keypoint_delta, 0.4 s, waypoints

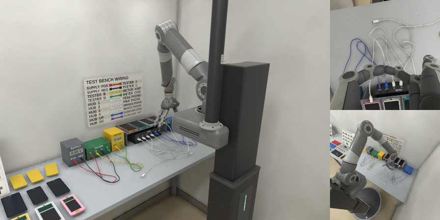R 45 546 1478, 8 99 -11, -85 1 -52, 0, tips 0 -13 158, 30 108 170, 0 7 161, -30 108 170. Base. Camera 721, 0 30 96, 100 -1 0

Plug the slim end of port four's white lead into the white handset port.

R439548562505499506512499498t500509495i500500499m500485491r500500499 B500500500
